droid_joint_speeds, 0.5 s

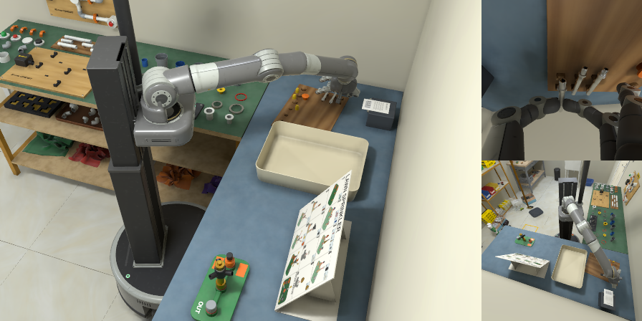R joints -11 81 29 38 -13 54 -159, 807 408 60, 14 53 -84, -92 38 9, 2, tips 0 -15 158, 30 105 171, 0 11 160, -30 108 170. Torso joints 829. Base. Camera 337 -1371 1413, 0 70 -71, 100 -1 0

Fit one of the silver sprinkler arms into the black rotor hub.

[0.07, -0.13, 0.02, 0.20, 0.02, -0.07, 0.02, 1.00, 0.000, 0.000, 0.000, 0.000, 0.000, 0.000, 0.000, 0.000, 0.000, 0.000, -0.008, 0.004, 0.001, 0.000, 0.000, 0.000]
